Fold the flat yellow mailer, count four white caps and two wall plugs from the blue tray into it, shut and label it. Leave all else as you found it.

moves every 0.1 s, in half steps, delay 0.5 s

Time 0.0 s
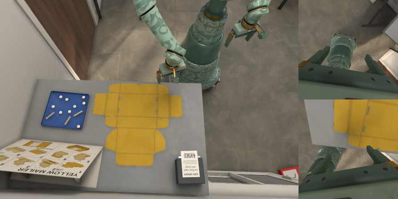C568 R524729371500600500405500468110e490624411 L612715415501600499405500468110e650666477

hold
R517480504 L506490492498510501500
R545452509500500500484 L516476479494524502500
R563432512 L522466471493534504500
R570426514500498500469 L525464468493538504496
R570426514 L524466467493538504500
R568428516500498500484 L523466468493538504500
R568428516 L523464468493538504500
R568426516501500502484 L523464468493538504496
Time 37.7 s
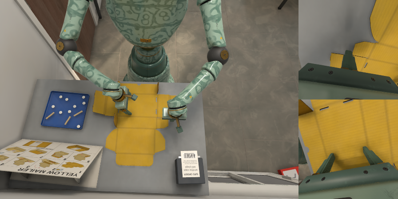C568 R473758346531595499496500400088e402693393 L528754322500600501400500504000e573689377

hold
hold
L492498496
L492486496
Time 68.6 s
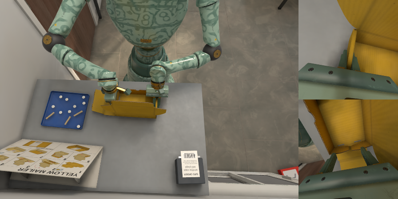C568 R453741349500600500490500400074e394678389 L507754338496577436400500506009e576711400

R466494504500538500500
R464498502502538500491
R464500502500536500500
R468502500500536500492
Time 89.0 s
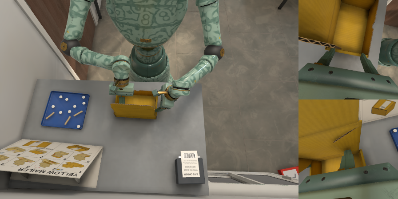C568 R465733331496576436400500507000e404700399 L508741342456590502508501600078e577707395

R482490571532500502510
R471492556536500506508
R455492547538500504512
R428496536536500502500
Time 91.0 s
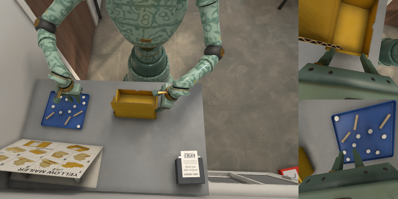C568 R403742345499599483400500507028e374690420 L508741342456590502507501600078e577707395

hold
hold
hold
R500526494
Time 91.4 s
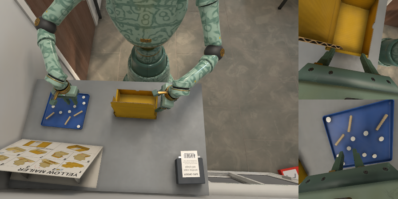C568 R397747344499598483400500507028e374690422 L508741342456590502507501600078e577707395

R497550490
R498552492
R500538496
R500522498
R500510498
hold
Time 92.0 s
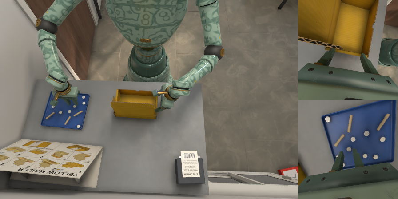C568 R397751344499598483400500507028e375691421 L508741342456590502507501600078e577707395

hold
R500502498500500500472
hold
hold
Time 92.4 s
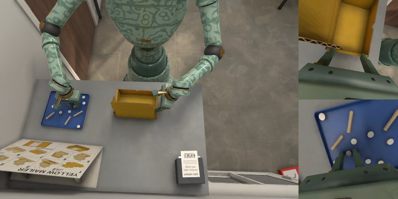C568 R397757343499598483400500507028e377695421 L508741342456590502507501600078e577707395

hold
hold
hold
R522468507
R547438515
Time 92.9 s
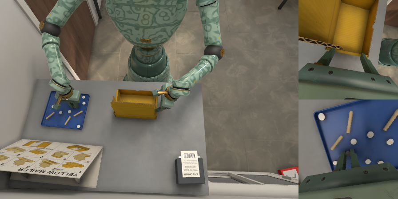C568 R397757343499598482400500507014e378695421 L508741342456590502507501600078e577707395

R569436522
R584454527
R590462527
R590462527e521510477
R592462529502498500500
R592462529
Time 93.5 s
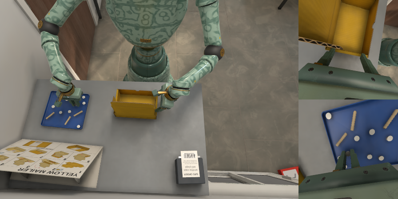C568 R402751345499598482400500507014e376693421 L508741342456590502507501600078e577707395

R594466524
R595472518
R601484506
R602494496e571516442
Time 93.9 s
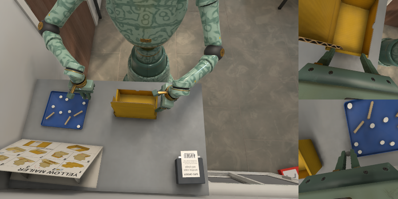C568 R417743350499598482400500508014e378693418 L508741342456590502507501600078e577707395

R602502490500500500500e579518447
R599508488e579516455
R581530489e571524476
R560558490e556536503
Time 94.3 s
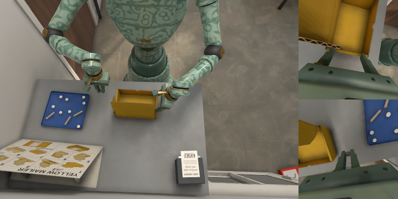C568 R439735357499598483400500507014e385694410 L508741342456590502507501600078e577707395

R526582494e534544526
R502592500
R492582500
R494560498
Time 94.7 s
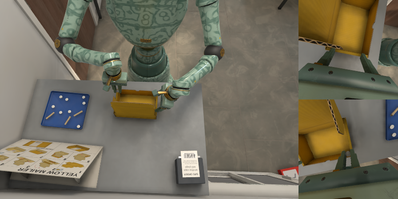C568 R460735355498599483400500507014e400698398 L508741342456590502507501600078e577707395

R496532498
R498512500500500500510
hold
hold
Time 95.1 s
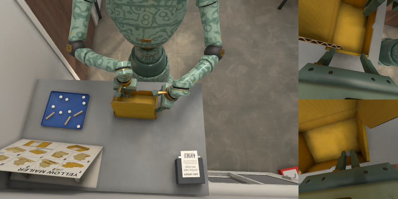C568 R468750354498599483400500507014e409705401 L508741342456590502507501600078e577708395

hold
R500494498
R506456498
R510414497
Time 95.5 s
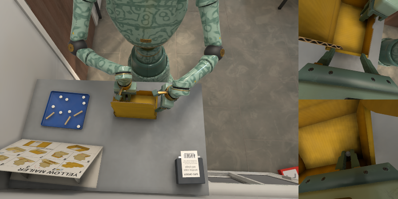C568 R467758355499598483400500507016e409708404 L508741342456590502507501600078e577708395

R498400498
R476408501
R438438506
R406468508502500500503
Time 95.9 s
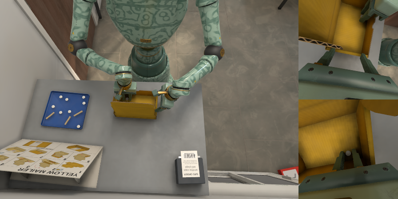C568 R467756355499599483400500507024e409708404 L508741342456590502507501600078e577708395

R390486509
R388492505e421482555
R391498491e435484554
R392506476e449484547
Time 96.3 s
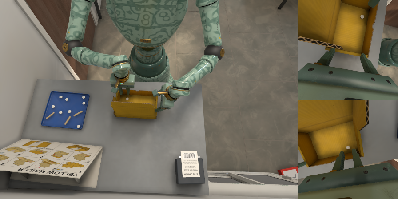C568 R465737355499598482400500507024e406701398 L508741342456590502507501600078e577708395

R396512462e460486536
R399516454e471488526
R401518450e481490517
R401518452e487492513
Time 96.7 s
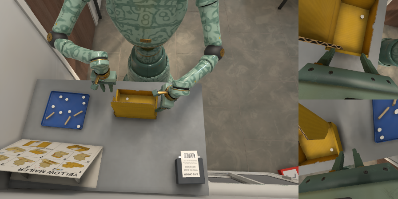C568 R443733357499598483400501507027e389696406 L508741342456590502507501600078e577708395

R401518452
R403524454
R410542463
R420556477
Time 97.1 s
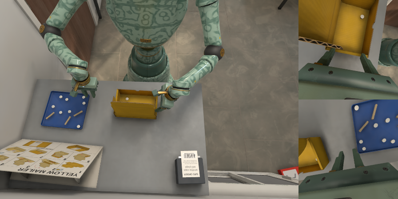C568 R421736349499599483400500507027e380693415 L508741342456590502507501600078e577707395

R453542489
R484516495
hold
hold
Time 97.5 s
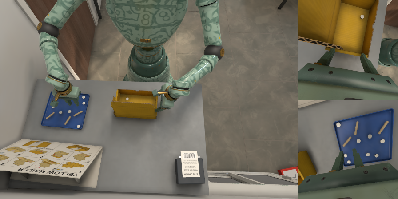C568 R402739340499599483400500507027e378691416 L508741342456590502507501600078e577707395

hold
hold
hold
R500526494
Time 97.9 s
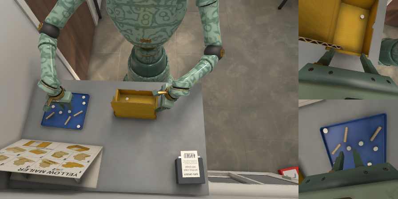C568 R391747337499599483400500507027e378693417 L508741342456590502507501600078e577707395

R497548490
R498552492
R498540496
R500524498
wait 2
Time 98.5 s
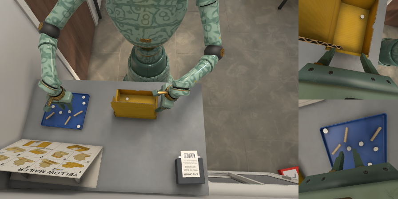C568 R391749337499598483400500507027e379693417 L508741342456590502507501600078e577707395

R500500498500500500473
hold
hold
hold
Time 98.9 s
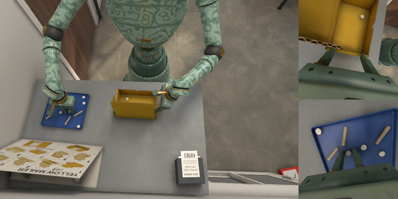C568 R391757336499599483400500507027e382696416 L508741342456590502507501600078e577707395

hold
hold
R525468511
R553438523
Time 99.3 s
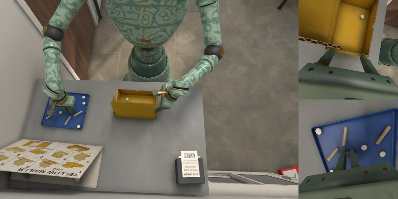C568 R391757336499598483400500507014e382696416 L508741342456590502507501600078e577707395

R578438535
R591456541
R597464542
R599466542
R599466542
R599466540
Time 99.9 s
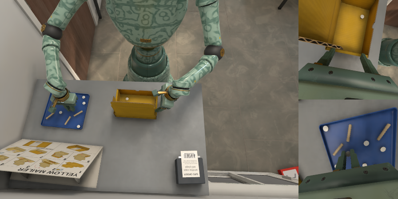C568 R396751338498598482400499507014e380695418 L508741342456590502507501600078e577707395

R600466538e530510466
R604470534e540512458
R609480519e555512447
R613490505e568512440
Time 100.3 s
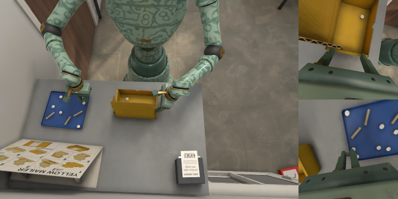C568 R416742347498598482400500507014e379695418 L508741342456590502507501600078e577707395

R614500493e581512441
R611508487500500500500e585514449
R601524486e586520465
R589544489e579530487
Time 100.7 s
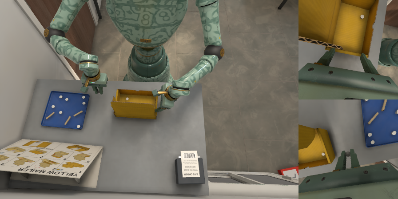C568 R437735356499598482400500507014e385696411 L508741342456590502507501600078e577708395

R562574492
R536596496
R516590499
R506568500
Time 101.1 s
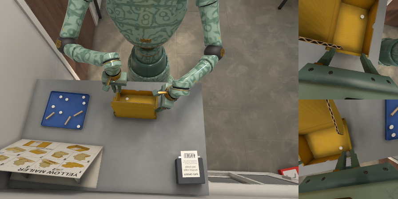C568 R458734356498599483400500507014e401699399 L508741342456590502507501600078e577707395

R500538500
R498514498500500498510
R498504498500500500500
hold
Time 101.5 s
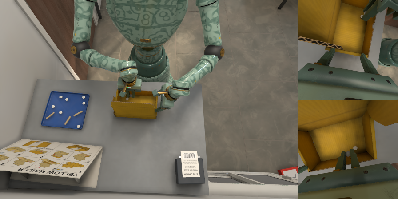C568 R474746354498599484400499507014e415706400 L508741342456590502507501600078e577707395

hold
hold
hold
R500456500
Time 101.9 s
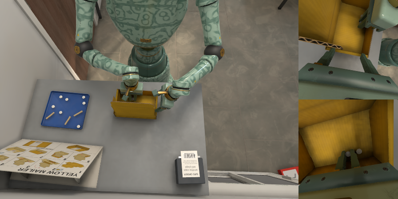C568 R475757354499599483400500507016e416709402 L508741342456590502507501600078e577707395

R498414500
R488398499
R470410500
R438438504
R410468507
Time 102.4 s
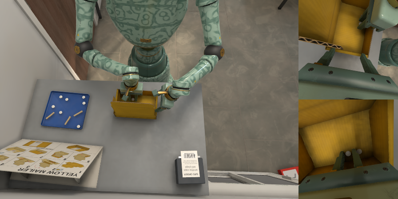C568 R475757354498599483400500507024e416709403 L508741342456590502507501600078e577707395

R396484508
R394490508502500500503e417486547
R394494506e423488553
R394496498e429484552
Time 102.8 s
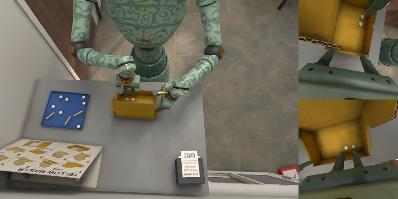C568 R472739354499598482400500507024e412703398 L508741342456590502507501600078e577707395

R395502484e443484546
R398508470
R402512464
R401512460
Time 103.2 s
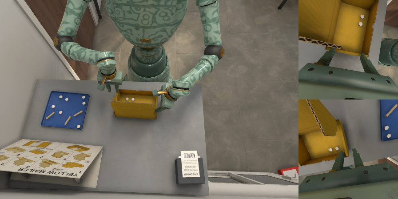C568 R450734357499599483400500507027e395699404 L508741342456590502507501600078e577707395

R401514460
R403514460
R405514460e492494508
R403514460e496496502
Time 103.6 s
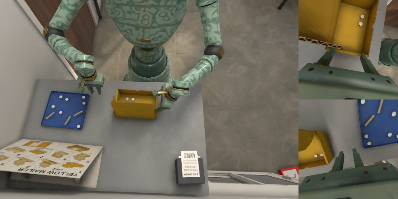C568 R428734353499599483400500507027e383696414 L508741342456590502507501600078e577708395

R403516460e498496496
R406520462500502500500
R414538469
R427552478498500500500
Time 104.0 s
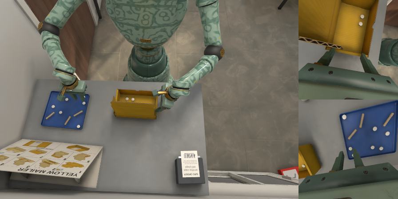C568 R407737345499599483400500507027e378693418 L508741342456590502507501600078e577708395

R455540489
hold
hold
R502502498
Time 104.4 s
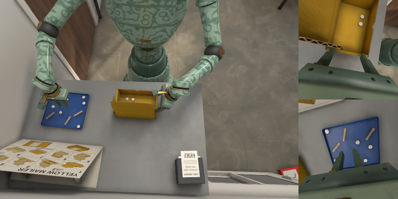C568 R387741337499599484400500507027e377692417 L508741342456590502507501600078e577708395

hold
hold
hold
R502526498
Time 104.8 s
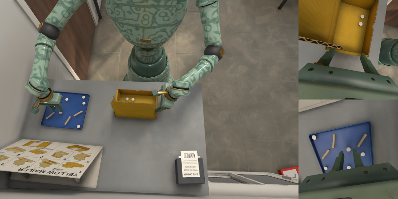C568 R379747335500599483400501507027e378693416 L508741342456590502507501600078e577708395

R502548498
R502552500
R500538498
R500522498
hold
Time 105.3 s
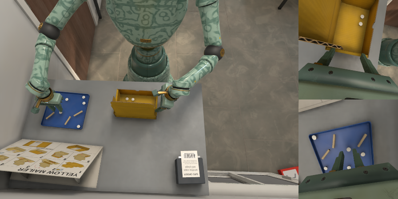C568 R379747335499598483400500507027e378693416 L508741342456590502507501600078e577708395

hold
hold
R500502498500500500473
hold
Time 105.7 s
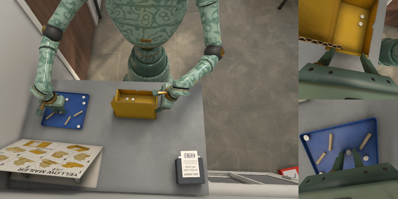C568 R379756335499598483400500507027e381696416 L508741342456590502507501600078e577708395

hold
hold
hold
hold
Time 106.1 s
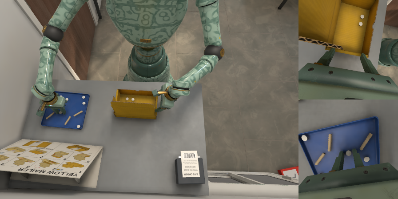C568 R379757335499598483400500507022e381696416 L508741342456590502507501600078e577708395

R525470509
R553440519
R576442529
R590462533502500500500
R598472534
R600472536
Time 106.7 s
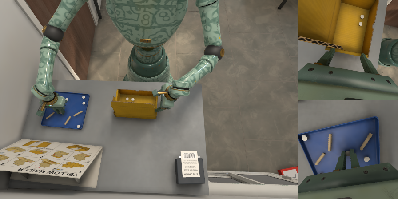C568 R379757335499598482400500507014e382696416 L508741342456590502507501600078e577708395

R598472536
R598472536
R600472534e523512481
R600472534
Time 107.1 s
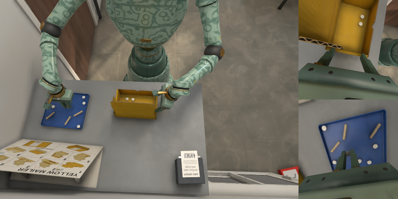C568 R394747340498598482400500507014e378695420 L508741342456590502507501600078e577708395

R600472534
R602474530
R605482518
R609490505e565514442
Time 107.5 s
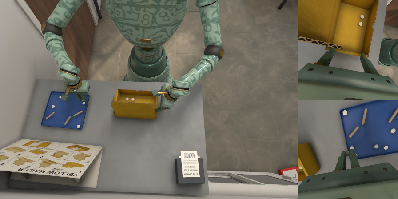C568 R412741347498598482400500508014e379696420 L508741342456590502507501600078e577708395

R608498495e577516443
R610502489e583512447
R609504487e587508451
R605508488e590508461
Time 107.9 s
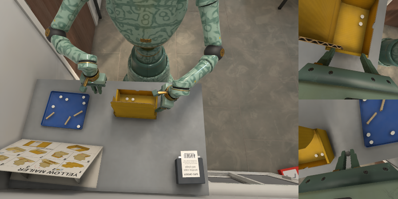C568 R435735356499598482400500508014e385698413 L508741342456590502507501600078e577707395

R595526488e585518479
R581548489e578526499
R556578493
R530594496
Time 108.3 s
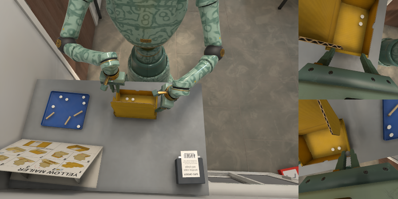C568 R458734356499599483400500508014e401700401 L508741342456590502507501600078e577708395

R514586499
R506564500498498500500
R502536498
R498514498500500500510
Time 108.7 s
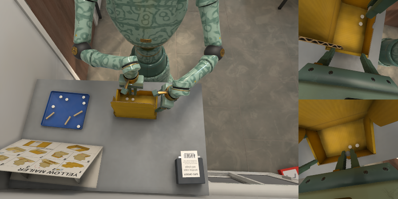C568 R479739354498599484400500508014e419704396 L508741342456590502507501600078e577708395

hold
hold
hold
hold
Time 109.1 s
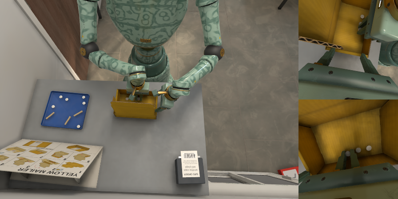C568 R483756353498599483400500507014e424709400 L508741342456590502507501600078e577707395

hold
R500458498
R498416498
R488400499
R470410502500500500500
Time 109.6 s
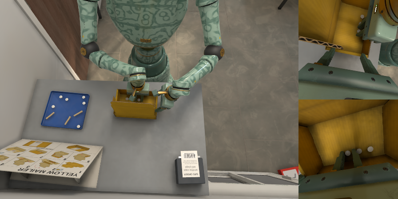C568 R483757353498599483400500507024e424709401 L508741342456590502507501600078e577707395

R440438504
R412470505
R396488508
R394492510502500500503
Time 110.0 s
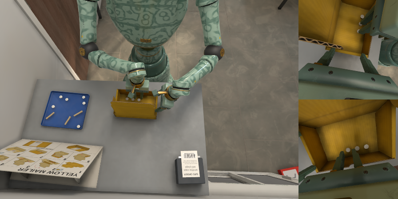C568 R483746353499599483400500507024e423708399 L508741342456590502507501600078e577707395

R394492510e416488543
R394492508e423488549
R394496506502498502500e427486552
R394502502502496502500e433484554
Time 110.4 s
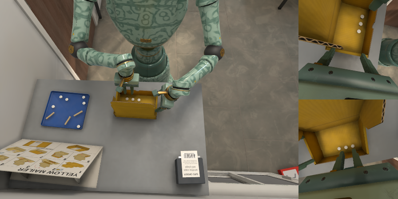C568 R469735355499598482400500507024e413703397 L508741342456590502507501600078e577707395

R394508496500492500500e439486558
R395512490500486500500e447486557
R397514488500484500500e457484553
R397514488500484502500e463484548
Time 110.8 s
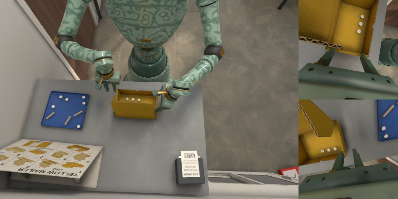C568 R450733357499598482400501507027e395701406 L508741342456590502507501600078e577707395

R397516490500484502500
R397518490500484500500
R397518488500484500500
R401522490500486500500
